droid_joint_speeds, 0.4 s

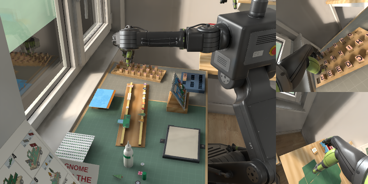R joints 105 54 -70 117 -101 97 -119, 448 -203 364, 0 0 -100, 100 0 0, 96, tips 15 -12 123, 21 106 124, 4 106 125, -13 107 122, -28 104 102. L joints 85 63 -106 77 119 -38 -45, 540 363 57, 0 1 -100, -74 68 0, 17, tips 15 -24 125, 15 -68 126, 6 -44 74, -10 -40 66, -21 -39 60. Torso joints 342. Base. Camera -885 923 853, 77 -33 -55, -39 -92 1

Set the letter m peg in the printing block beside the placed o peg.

[0.00, 0.00, 0.00, 0.00, 0.00, 0.00, 0.00, 0.00, 0.000, 0.000, 0.000, 0.000, 0.000, 0.000, 0.000, 0.000, 0.000, 0.000, 0.000, 0.000, 0.000, 0.000, 0.000, -0.02, -0.01, 0.01, -0.01, 0.00, 0.01, 0.00, 0.83, 0.000, 0.000, 0.000, 0.000, 0.000, 0.000, 0.000, 0.000, 0.000, 0.000, 0.000, 0.000, 0.000, 0.000, 0.000, 0.000, 0.000, 0.000, 0.000]
